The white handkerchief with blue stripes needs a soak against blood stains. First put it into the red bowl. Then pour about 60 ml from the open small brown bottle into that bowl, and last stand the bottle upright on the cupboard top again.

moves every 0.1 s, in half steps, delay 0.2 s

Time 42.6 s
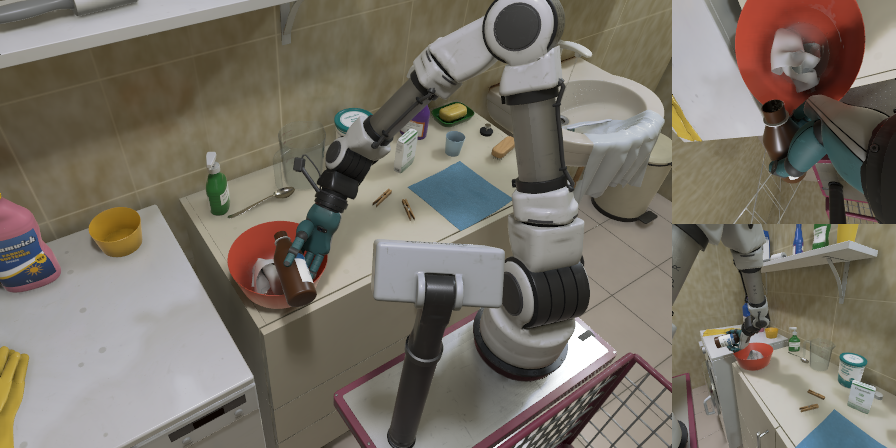C545 R482691410458512410494599516045t515515625i520574626m504577625r487574621e571586442

R496492514510502502500
R490486531520504505500
R487484542526504506500
R485482551531504505500
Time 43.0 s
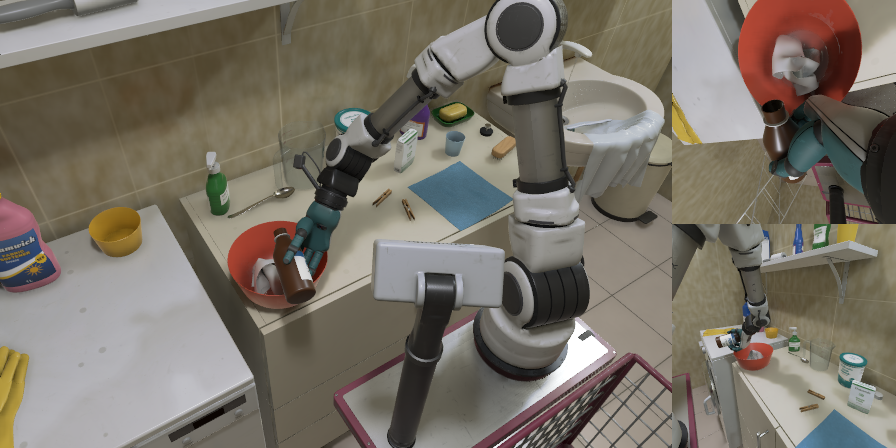C545 R481690412457516411493598521045t515515625i520574626m504577625r487574621e571585440

R483480556534506507500
R482478558536506508500
R483478560539508507500
R483480556539508507500
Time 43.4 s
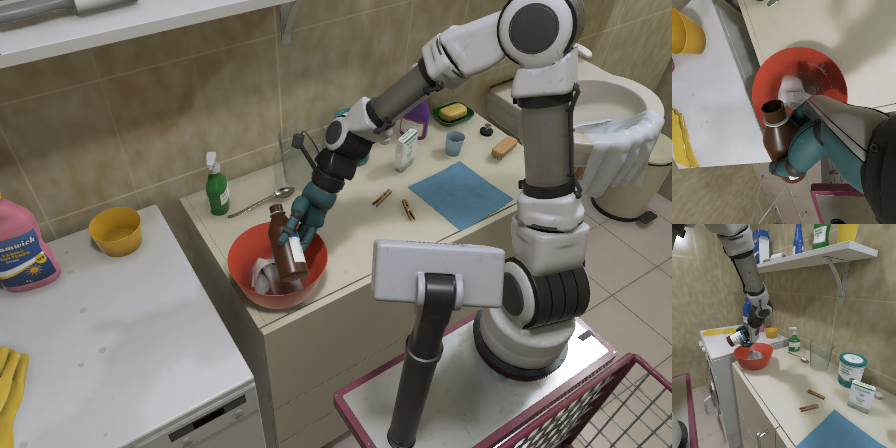C545 R478687425453534419489589543045t515515625i520574626m504577625r487574621e573581432

R483480556536506508500
R482480558536506508500
R484480559536506508500
R482482558538508509500
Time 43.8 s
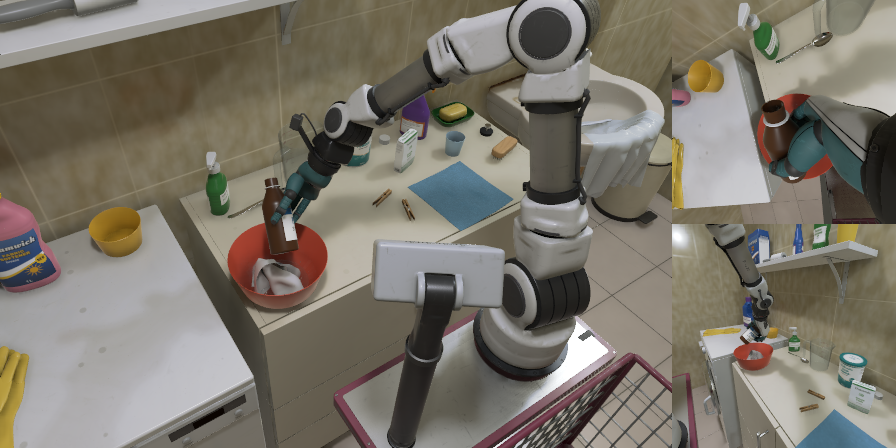C545 R473684439447552433487573567045t515515625i520574626m504577625r487574621e574578424

R482486558536508508500
R482492558537506506500
R482498562539506507500
R480502561538508509500
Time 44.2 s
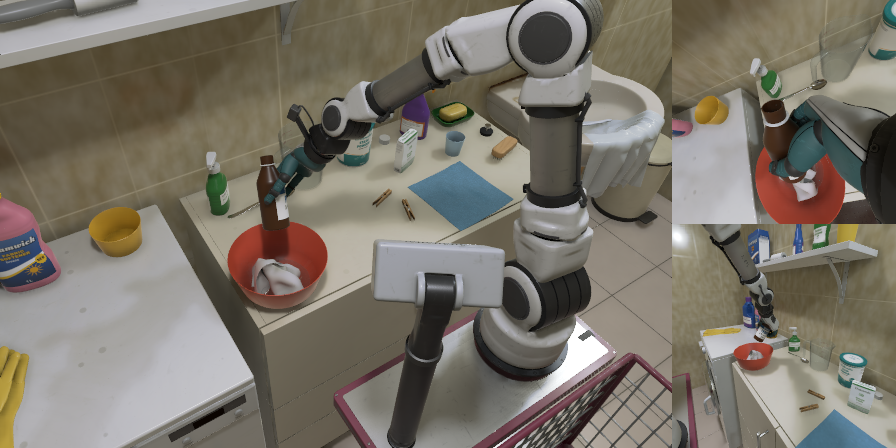C545 R469681453440564452486551585045t515515625i520574626m504577625r487574621e573577419

R482506562536508508500
R482506562536506508500
R481510564538506509500
R483520560536508508500
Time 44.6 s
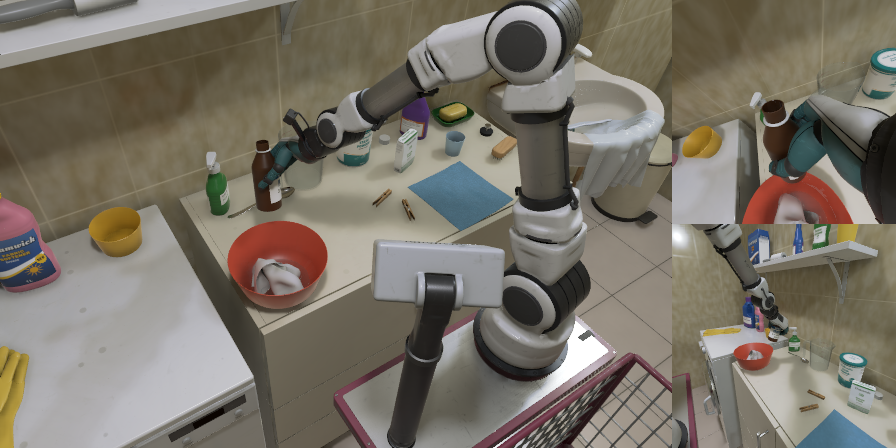C545 R464683468434571474488525596045t515515625i520574626m504577625r487574621e566578417

R487552542526506506500
R494584523516504503500
R499594511
R500582500
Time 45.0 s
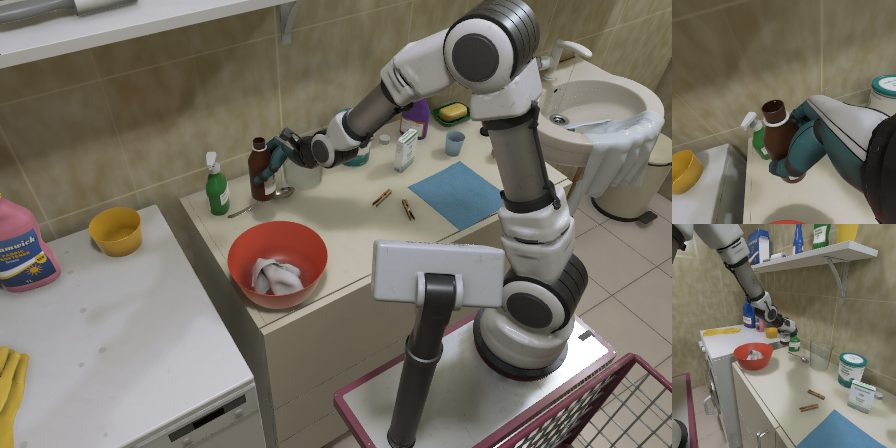C545 R460691480430571492491502600045t515515625i520574626m504577625r487574621e554582419

R502568496e453538531
R502554496
R501538498
R501526498
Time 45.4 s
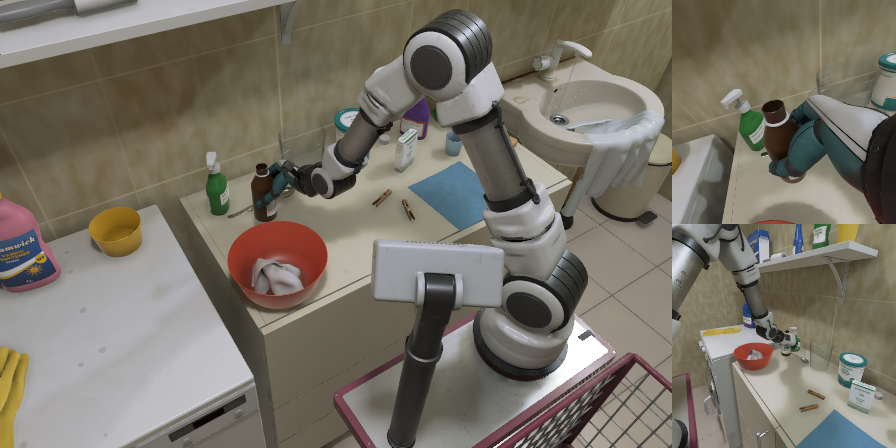C545 R460708481430571494492500600045t515515625i520574626m504577625r487574621e542591428

R501518498
R501516498
R501508498
hold
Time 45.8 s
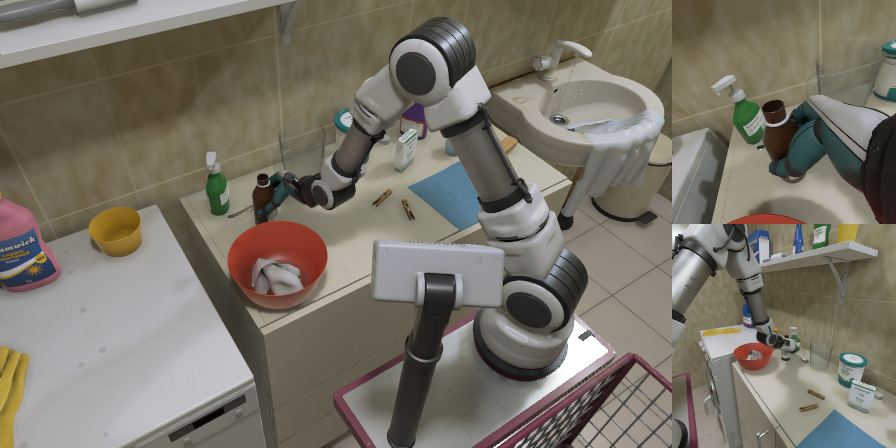C545 R460714481430571494492501600045t515515625i520574626m504577625r487574621e537595432

hold
hold
hold
hold
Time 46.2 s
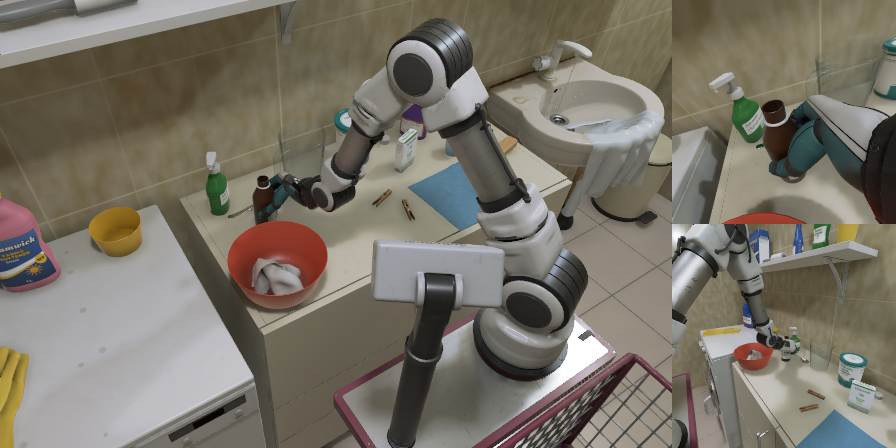C545 R460716481430571494492500600045t516515625i520574626m504577625r487574621e536596432

hold
hold
hold
hold
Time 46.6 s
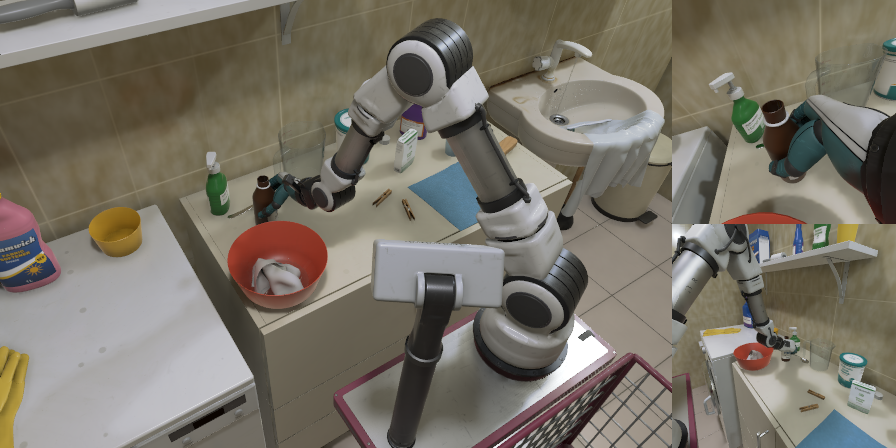C545 R460716481430571494492500600045t516515625i520574626m504577625r487574621e536596432

hold
hold
hold
hold
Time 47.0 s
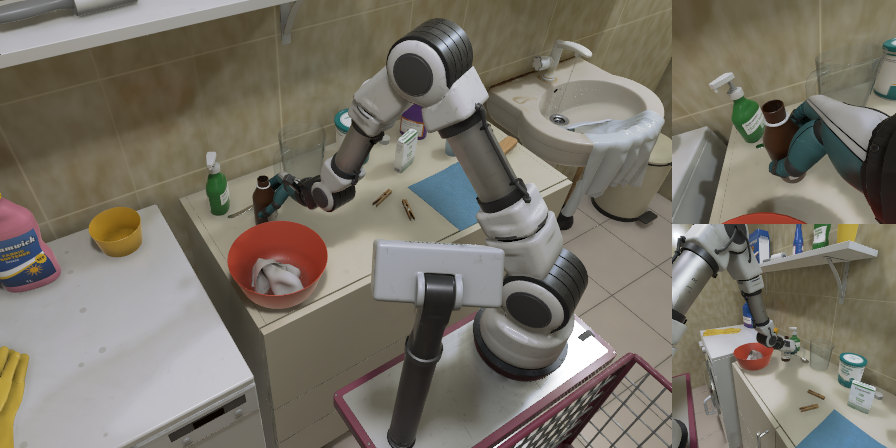C545 R460716481430571494492500600045t516515625i520574626m504577625r487574621e536596432

hold
hold
hold
hold
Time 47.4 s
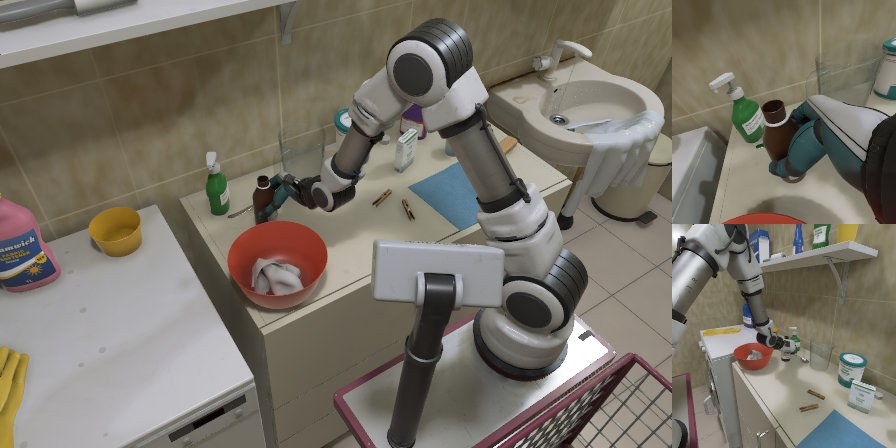C545 R460716481430571494492500600045t516515625i520574626m504577625r487574621e536596432

hold
hold
hold
Rt501519497i500488498m500495499r500498500
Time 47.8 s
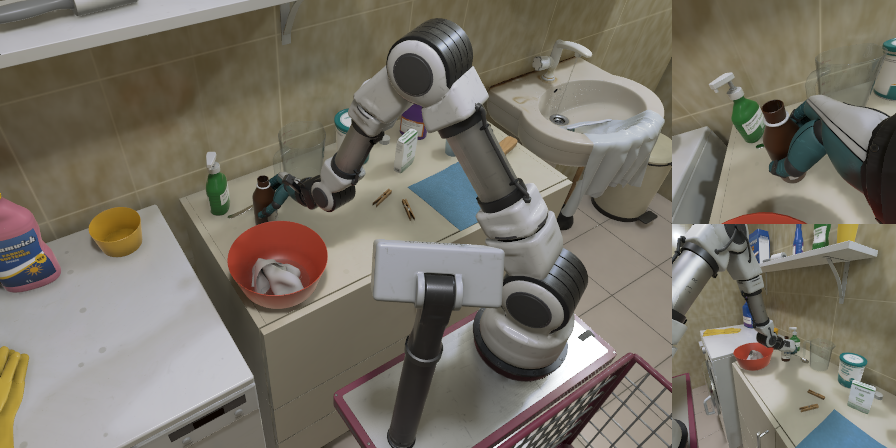C545 R460716481430571494492500600045t516515625i520574626m504577625r487574621e536596432

Rt500506500i500496500m500498500r500499500
Rt500499500i500501500m500501500r500501500
Rt500497500i500503500m500503500r500503500
Rt500496500i500505500m500505500r500505500
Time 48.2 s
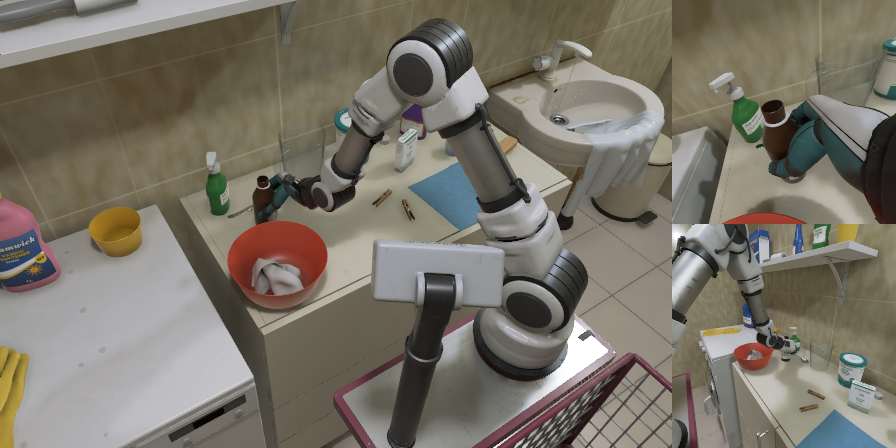C545 R460716481430571494492500600047t515513625i521574626m504578626r487575622e536596432

Rt500485499i500520499m500516500r500517500
Rt500484499i500521499m500517499r500518500
Rt500489499i500514499m500512499r500515500
Rt500497500m500504500
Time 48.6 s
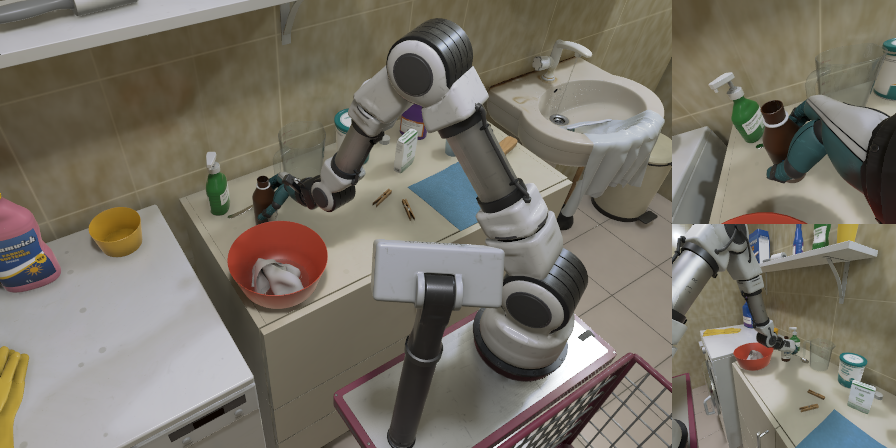C545 R460716481430571494492501600062t515507625i521583626m504585626r487583622e536596432

hold
R501496498
R512486499
R524474500
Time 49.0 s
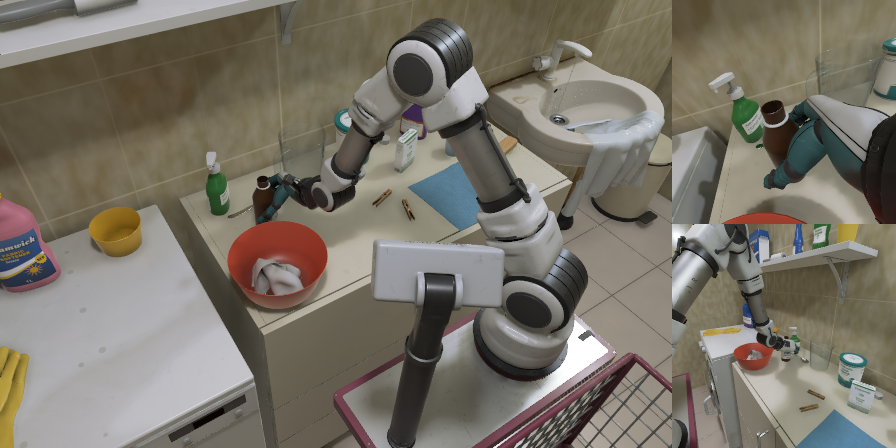C545 R460716481430571494492501600085t515497624i521597625m504597625r487598622e536596432

R537460502
R547450502
R555434501
R556422502
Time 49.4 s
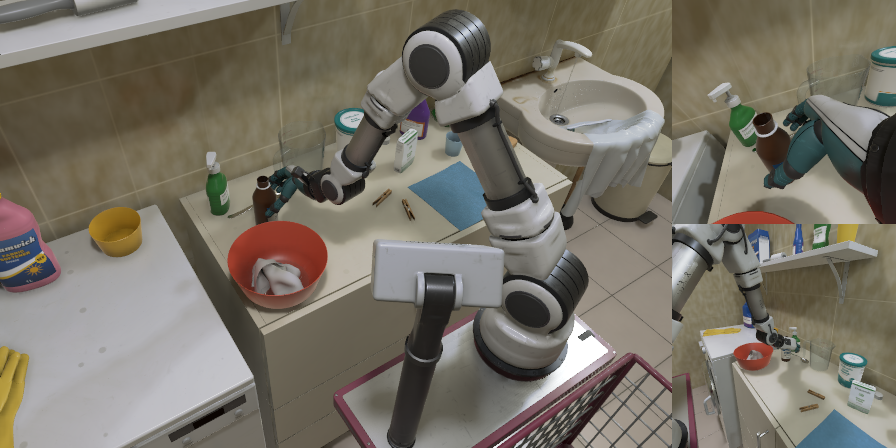C545 R466709481429571494492500600085t515497624i521597625m504597625r487598622e542592431

R555414501
R550408501
R544414501
R538428500
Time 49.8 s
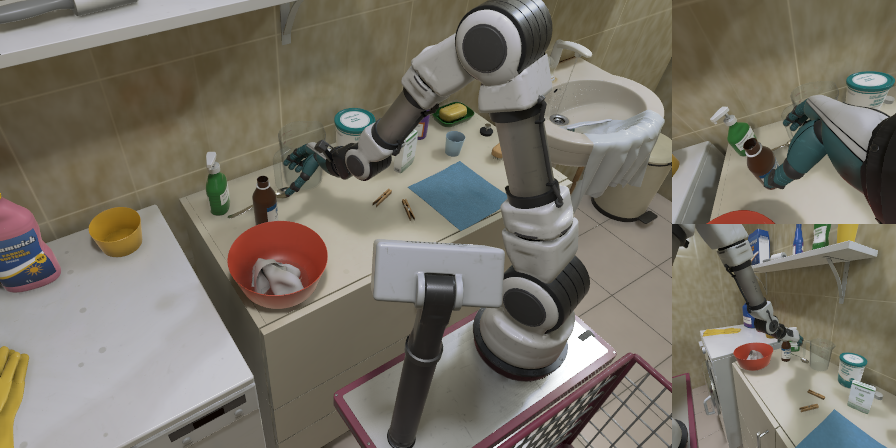C545 R478693482430571494492500600085t515497624i521597625m504597625r487598622e558582424

R529446500
R521456499
R512474499
hold
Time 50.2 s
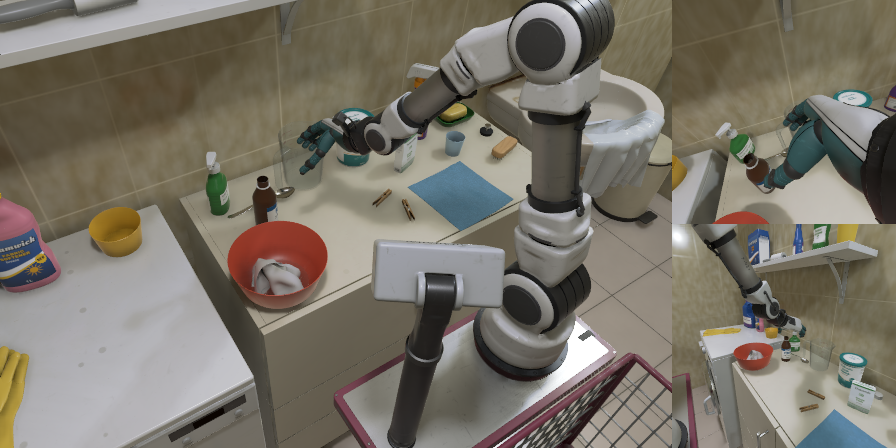C545 R486679483430571494492500600085t515497624i521597625m504597625r487598622e573575414

hold
hold
hold
hold
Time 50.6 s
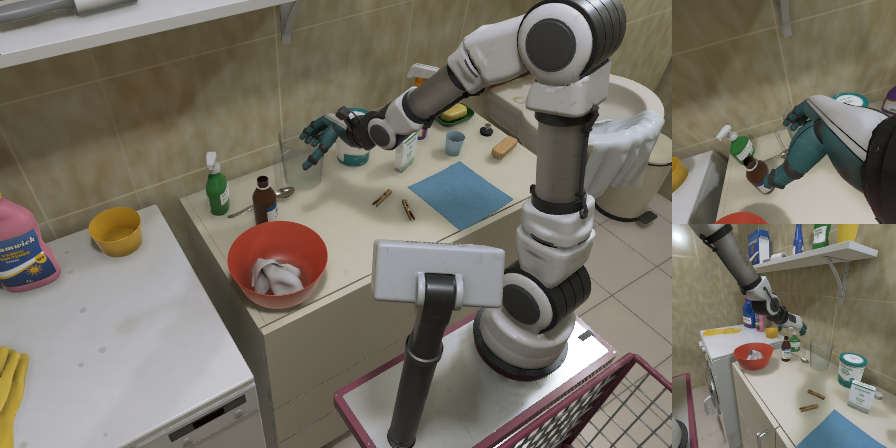C545 R487677483430571494492501600085t515497624i521597625m504597625r487598622e575574411

hold
hold
hold
hold
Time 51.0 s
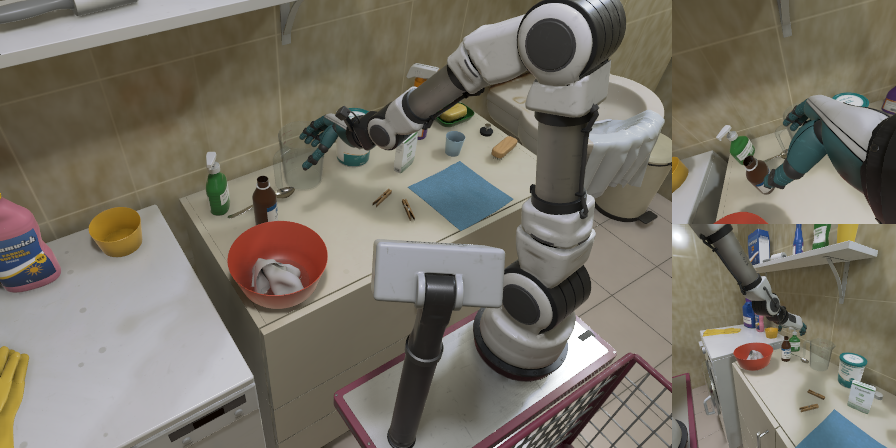C545 R487677483430571494492501600085t515497624i521597625m504597625r487598622e575574411

hold
hold
hold
hold
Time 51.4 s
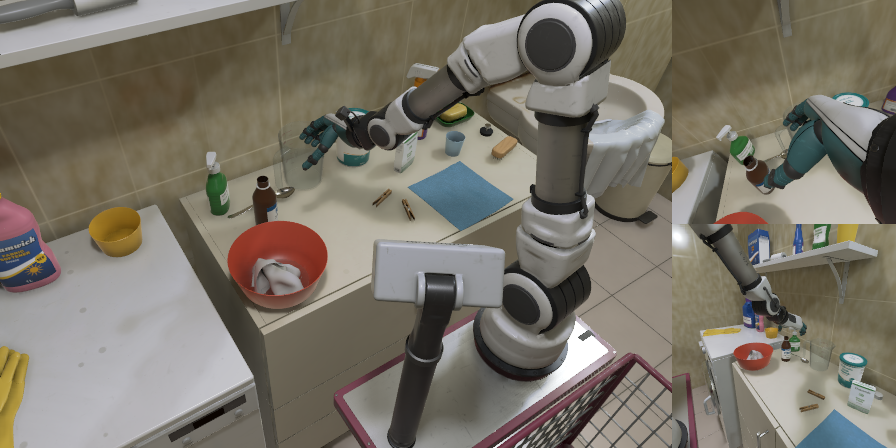C545 R487677483430571494492501600085t515497624i521597625m504597625r487598622e575574412

hold
hold
hold
hold
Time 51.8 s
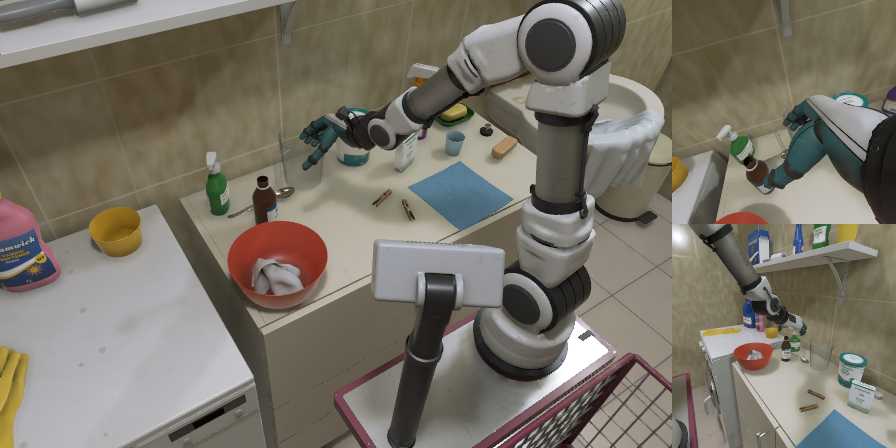C545 R487677483430571494492501600085t515497624i521597625m504597625r487598622e575574412

hold
hold
hold
hold
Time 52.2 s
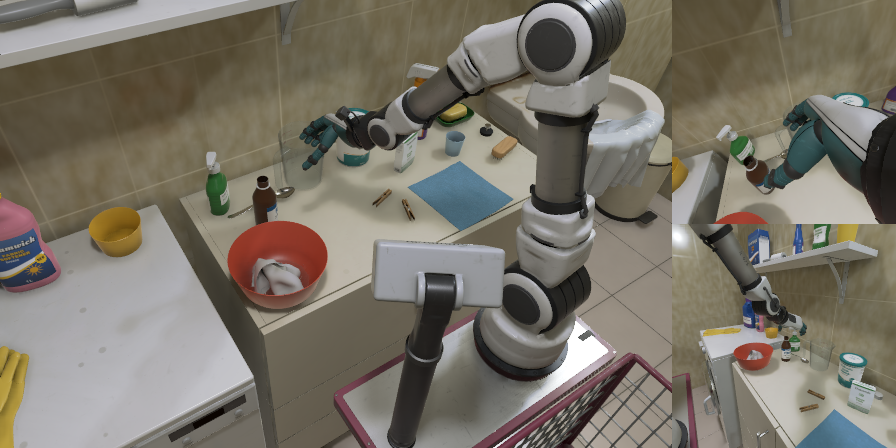C545 R487677483430571494492501600085t515497624i521597625m504597625r487598622e575574412

hold
hold
hold
hold
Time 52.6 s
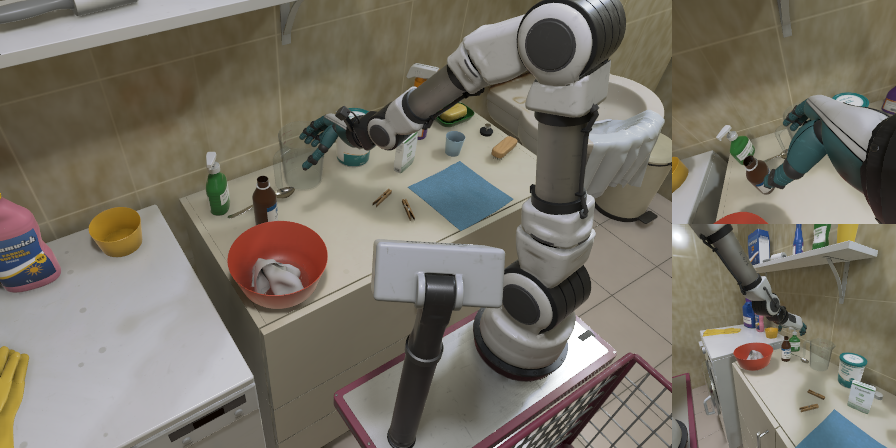C545 R487677483430571494492501600085t515497624i521597625m504597625r487598622e575574412

hold
hold
hold
hold
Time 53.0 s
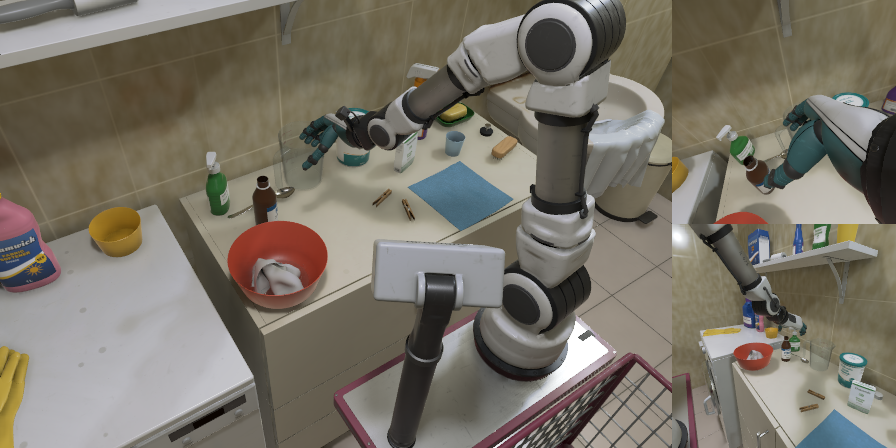C545 R487677483430571494492501600085t515497624i521597625m504597625r487598622e575574412

hold
hold
hold
hold
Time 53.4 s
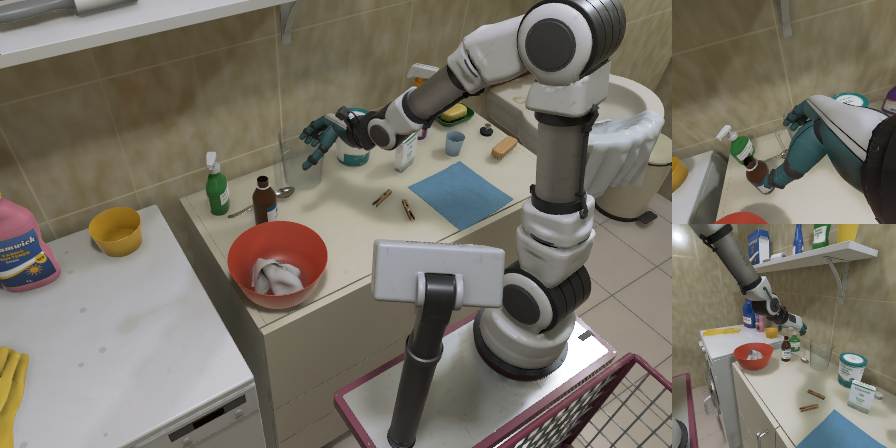C545 R487677483430571494492501600085t515497624i521597625m504597625r487598622e575574412

done
